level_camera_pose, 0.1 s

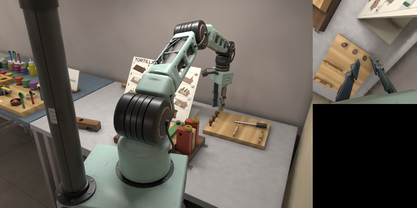R 300 561 1090, 0 100 0, -36 0 93, 39. Base. Camera 1500, 0 45 89, 100 0 0
R575640523500600500464500593039 B500500500

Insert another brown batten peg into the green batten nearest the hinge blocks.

R575645523500600500464500593039
